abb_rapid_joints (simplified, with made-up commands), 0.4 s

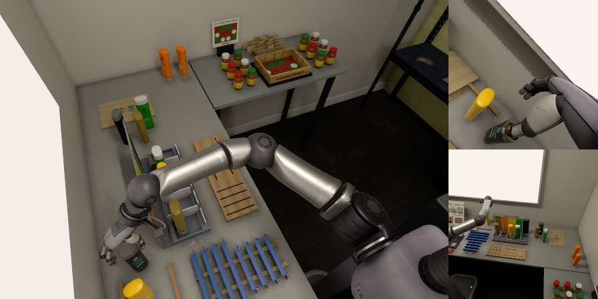R joints 113 61 71 72 -74 -57 5, 602 -324 254, -2 16 -99, 99 10 0, 58, tips 12 4 105, 19 75 106, 5 75 106, -8 34 55. Torso joints 811. Base. Camera 470 -46 955, -24 -55 -80, -92 39 1
MoveAbsJ [113.3,61.4,70.8,72.1,-73.7,-57.4,5.1], v10, fine, tool0;
g_MoveTo 57.9;
Set_thumb [12.5,4.0,104.8];
Set_index [19.5,74.5,105.6];
Set_middle [5.0,74.5,105.6];
Set_ring [-8.3,33.7,55.3];
Set_torso [810.7];
Set_base [0.0,0.0,0.0];

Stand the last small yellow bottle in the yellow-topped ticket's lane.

MoveAbsJ [108.6,54.4,65.7,76.3,-80.9,-47.1,6.1], v300, fine, tool0;
g_MoveTo 58.1;
Set_thumb [12.5,4.3,104.8];
Set_index [19.3,75.2,105.6];
Set_middle [5.0,75.1,105.6];
Set_ring [-8.2,33.7,55.4];
